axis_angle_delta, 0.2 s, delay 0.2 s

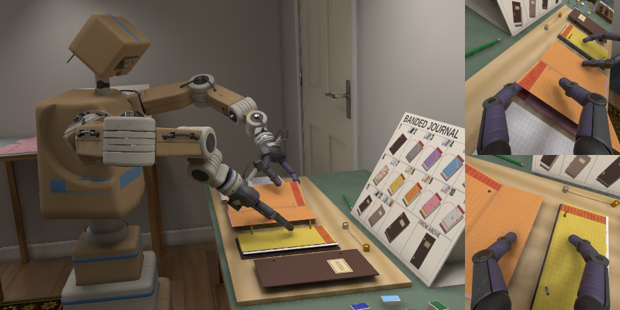R 463 -313 45, 70 17 -69, 28 -96 5, 89, tips 0 -53 147, 0 53 147. L 531 -103 71, 22 -76 -62, -80 -50 33, 55, tips 0 36 146, 0 -35 146. Base. Camera 267 -1430 465, 9 97 -22, 99 -10 -6

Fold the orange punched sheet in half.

right position: 0.0 -0.1 -0.2; rotation: -0.89 0.42 -0.20 0.4; gripper: 9.2; thumb: 0.0 -0.2 0.0; index: 0.0 0.0 0.0
left position: -0.6 -0.9 0.6; rotation: 0.84 0.41 -0.36 0.2; gripper: 5.4; thumb: 0.0 0.0 0.0; index: 0.0 0.0 0.0
base: 0.0 0.0 0.0
